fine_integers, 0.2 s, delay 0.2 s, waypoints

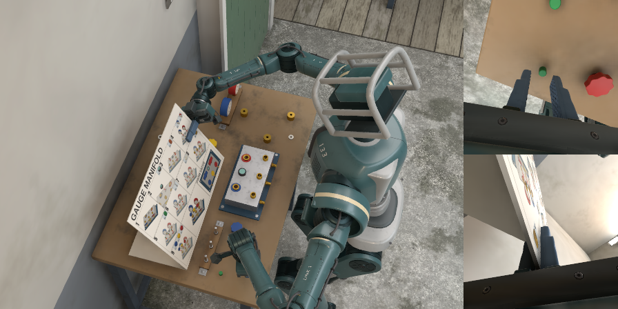R 548 22 210, -3 100 0, -86 -2 50, 3. L 256 320 38, -11 -3 -99, 26 -97 0, 28. Base. Camera 80 984 1784, 17 -51 -85, -95 -30 -1
54842,2194,21027,-9397,15806,16051,285,25621,32011,3815,30950,4039,-1817,2846,0,0,0

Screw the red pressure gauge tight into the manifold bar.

54819,2211,17511,-9315,15772,16025,0,25566,31996,3824,31005,4050,-1795,2846,-68,19,1
